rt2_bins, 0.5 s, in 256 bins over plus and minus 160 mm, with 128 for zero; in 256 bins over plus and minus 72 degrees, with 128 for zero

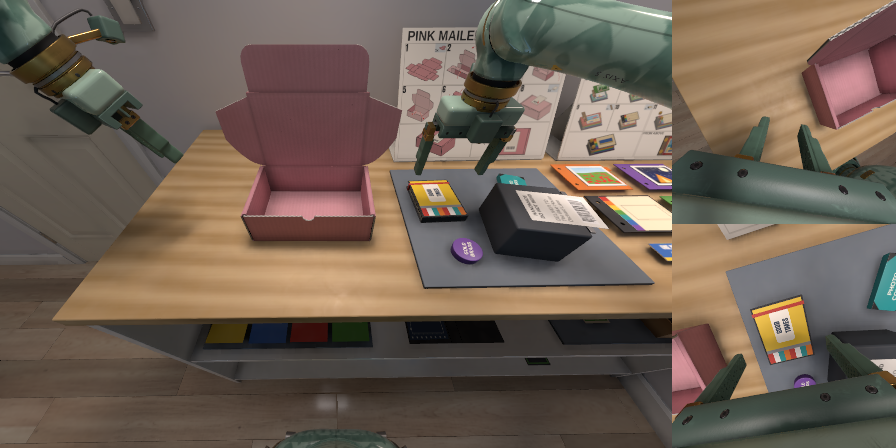R 586 -220 955, 5 1 -100, 1 -100 0, 110. L 560 284 1005, 21 -31 -93, -57 -81 14, 40. Base. Head 0 49. Camera 221 0 1206, 66 0 -75, 0 -100 0

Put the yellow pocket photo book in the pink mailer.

0 129 129 86 129 128 132 1 128 128 128 128 128 128 163 128 128 128 128 128
